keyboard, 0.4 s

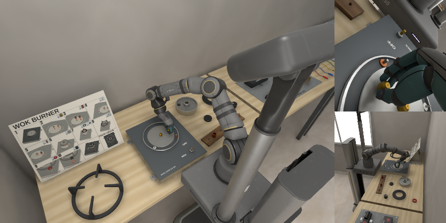R 1 873 736, 1 100 0, 57 -1 -82, 10, tips 12 26 105, 20 48 105, 6 49 104. Base. Camera 938, 0 71 71, 100 1 0

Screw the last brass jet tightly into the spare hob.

> r1 q24 z16 thumb 1 -8 0 index 0 8 1 middle 0 7 1
